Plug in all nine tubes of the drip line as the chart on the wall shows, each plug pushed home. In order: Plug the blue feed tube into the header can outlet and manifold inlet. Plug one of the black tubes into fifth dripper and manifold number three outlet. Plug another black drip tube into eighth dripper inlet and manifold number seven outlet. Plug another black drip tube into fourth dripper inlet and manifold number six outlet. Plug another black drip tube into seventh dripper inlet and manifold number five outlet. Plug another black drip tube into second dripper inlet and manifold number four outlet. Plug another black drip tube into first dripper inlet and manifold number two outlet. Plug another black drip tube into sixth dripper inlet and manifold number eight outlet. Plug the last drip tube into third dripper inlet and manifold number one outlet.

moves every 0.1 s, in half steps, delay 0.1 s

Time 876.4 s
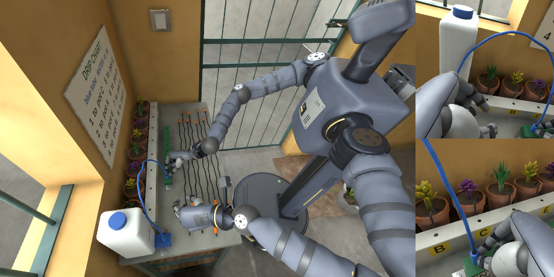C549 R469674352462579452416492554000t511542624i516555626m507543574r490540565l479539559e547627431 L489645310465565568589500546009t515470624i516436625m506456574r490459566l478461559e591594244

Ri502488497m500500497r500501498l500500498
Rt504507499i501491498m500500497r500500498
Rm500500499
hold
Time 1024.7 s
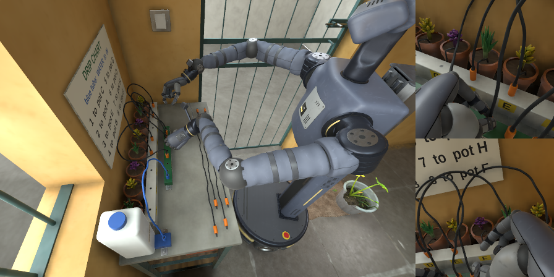C549 R463642429488565425401500516009t515530624i515563625m506544574r490540566l479539559e565600495 L462672394450577540562500578000t516461625i516446626m506455562r490457556l478458550e528620321

hold
Lt503471487i506531485
Lt503468485i507534483
Lt503468484i507534482
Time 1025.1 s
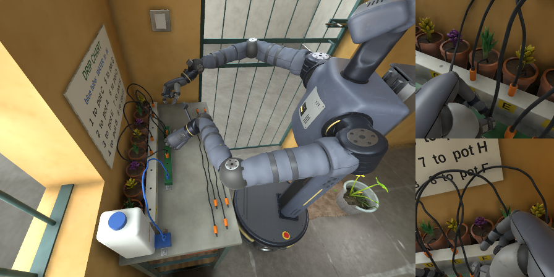C549 R463642429488565425401500516009t515530624i515563625m506544574r490540566l479539559e565600495 L462672394450577540562500578000t516461625i516446626m506455563r490457556l478458550e528620321

hold
hold
Lt502474489i505527487
L502498499t502477491i505524490l500501501
L502502499t501489495i503513495m500501504r500501502l501502502
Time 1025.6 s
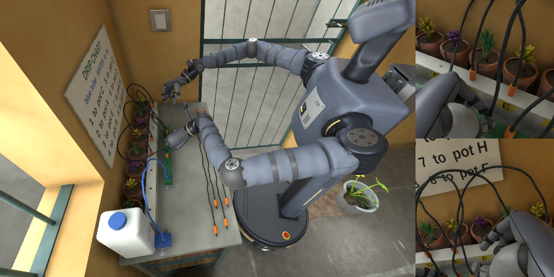C549 R463642429488565425401500516009t515530624i515563625m506544574r490540566l479539559e565600495 L462672395450577540563500578000t516461625i516445626m506454563r490457556l478458550e528620321

L500504497t500503499i500498499m500502507r500502505l501501505
Lt499508500i499492499m500503509r500502509l501502508
R503500500504498499500 L505492497t499509500i498491499m500501507
R508500501512498499500 L513474491
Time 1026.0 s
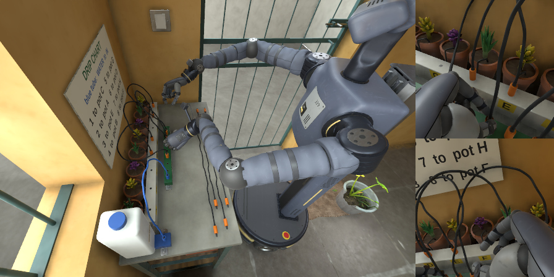C549 R463642429488566425401500516009t515530624i515563625m506544574r490540566l479539559e565600495 L462672394450577540563500578002t515466624i516441625m506457571r490460563l479460557e528620321

R518500502522496499500 L523454484t500502500i499497500r500500502
R530502504528496502500 L535436473l500500501e494468457
R535504505531496502500 L542428463496502498500e494458450
R536506506532494500500 L545428456487506492500e495454452
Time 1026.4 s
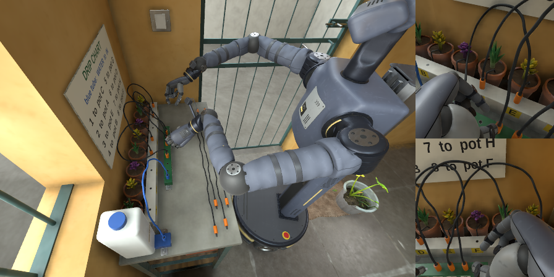C549 R468643431489577437401497513009t515530624i515563625m506544574r490540566l479539559e566594497 L468660390450577540563500578009t515470625i515436625m506457574r490460566l479461560e527616315

R535508507533494499500 L544436452479508488500e498454455
R532510507533496501500 L546446443474510484500e501452453
R533512506533496501500 L547458435470512482500
R532516504532494500500e502476499 L547470428470512482500
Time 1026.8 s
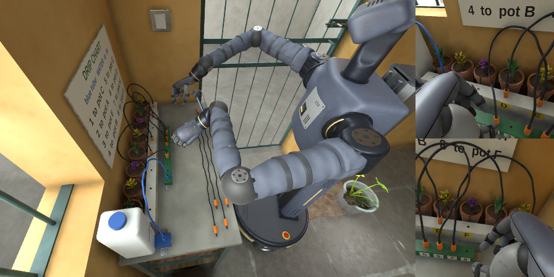C549 R475645433491590458401494508009t515530624i515563625m506544574r490540566l479539559e568587498 L478648378460587530568506573008t515470625i515436625m506457574r490460566l478461560e527606305

R532516504532494500500 L543482423470512482500
R530518504532494500500 L542494421469512480500
R528522502533496501500 L543502418467512481500
R527526503533496501500 L541502420468514483500e524476447
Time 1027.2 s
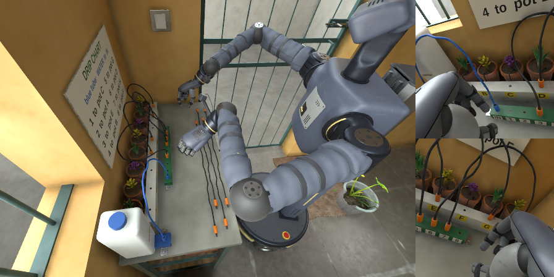C549 R482649435492598480400492502009t515530624i515563625m506544574r490540566l479539559e568583498 L488645361474596512576512564008t515470625i515436625m506457574r490460566l478461560e530600293

R526526502532494500500 L541504420470514482500e526476450
R523528501532494500500 L541504420470512482500e527478452
R523530501533496501500 L542504421470510482500
R521532502533496501500 L541504422470512482500
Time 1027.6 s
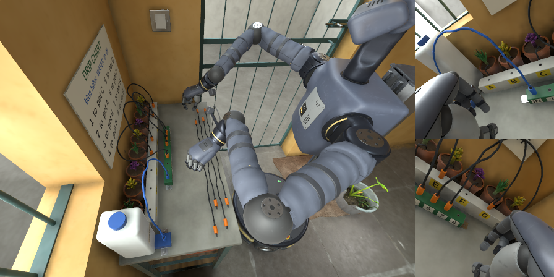C549 R487656436491600505400491496009t515530624i515563625m506544574r490540566l479539559e565582495 L498646342487599492583516553008t515470625i515436625m506457574r490460566l478461560e536595281

R517534500532496500500e472496471 L541506422470512482500
R516536498532496500500 L542514421470512482500
R515536497533494501500 L539524423470512482500
R514538500533494501500 L538540429470512482500
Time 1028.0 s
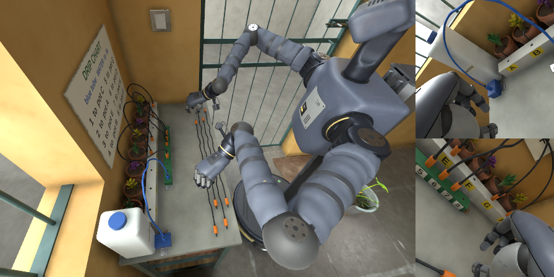C549 R491663437490595528401492491009t515530624i515563625m506544574r490540566l479539559e560583489 L508648324498595470590515542008t515470625i515436625m506457574r490460566l478461560e543592271

R512538499532496500500 L532554438470512482500
R510538500532496500500 L527570449470512485500
R509538499533494501500 L519578462470512485500e491522511
R509538499533496501500e473534458 L516580474470512482500
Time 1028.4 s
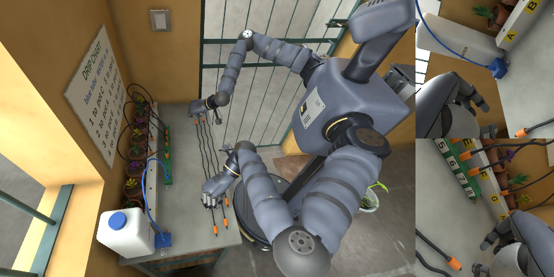C549 R494671438488586550401495486009t515530624i515563625m506544574r490540566l479539559e553586481 L515661310506586449595511530008t515470625i515436625m506457574r490460566l478461560e548596266

R507532500532496500500e479544466 L510574483470512482500
R507528500532496500500e485548469 L507562490471512484500
R506520498530496501500e486540470 L505546494472512485500
R505514497524496500500 L504532495479510488500
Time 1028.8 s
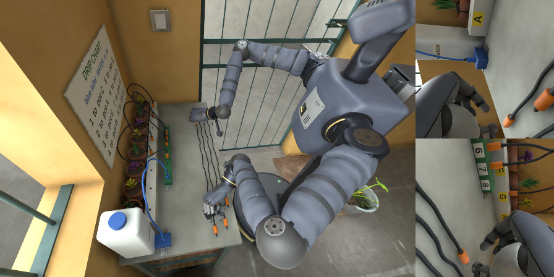C549 R495677439486573567402498482009t515530624i515563625m506544574r490540566l479539559e548594473 L517674306511573432598504521008t515470625i515436625m506457574r490460566l478461560e543602272

R503506498516496501500 L503518498487506492500
R502502499508498501500
L500500500497500500500
hold
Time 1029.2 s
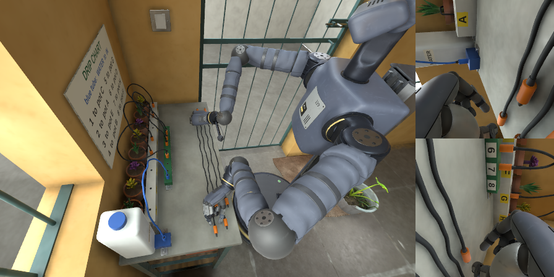C549 R496678438484563576402500480009t515530624i515563625m506544574r490540566l479539559e547598469 L517678305512564424599500515008t515470625i515436625m506457574r490460566l478461560e540605277

hold
R500512500 L500504497
R498524501e503528500 L501508494
R498524501e506534505 L501510494
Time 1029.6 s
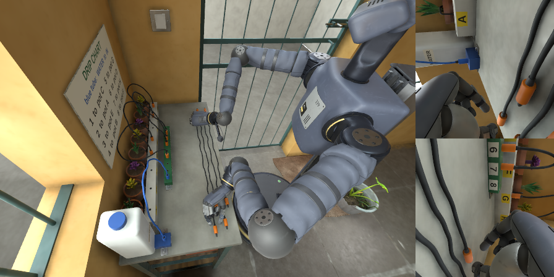C549 R496679439484563576402500480009t515530624i515563625m506544574r490540566l479539559e546599469 L517679305512564424599500515008t515470625i515436625m506457574r490460566l478461560e540605277

R496516501e505526504 L501510494
R493508500 L501510494
R493504497 L501510494
R495506496 L501514494
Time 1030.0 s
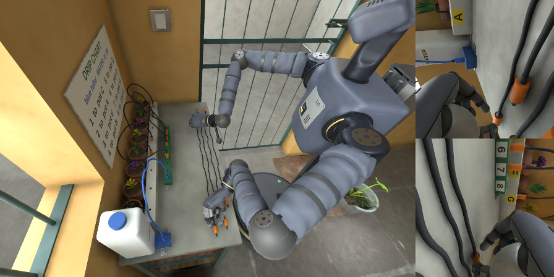C549 R494683439484563576402500480009t515530624i515563625m506544574r490540566l479539559e547604469 L518681303512564424599500515008t515470625i515436625m506457574r490460566l478461560e540606276

R499510498t500501500 L500520497
R500508500 L500516500
R501506502 L500510503
hold
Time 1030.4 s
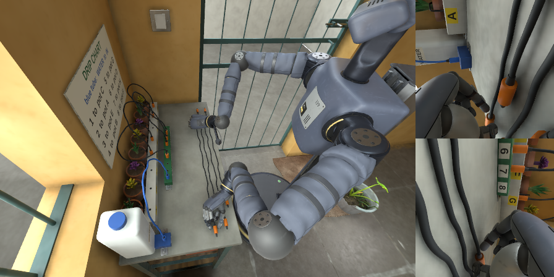C549 R494685438484563576402500480008t515530624i515563625m506544574r490540566l479539559e547605468 L518684303512564424599500516008t515470625i515436625m506457574r490460566l478461560e540608277

Rt501503500i500499500
Rt502514496i502488496m500500498r500500498l500500499 Li500501500
Rt503525491i504477491m500500497r500500497l501500497
Rt503524490i504478491m500500497r500500497 Lt501500500
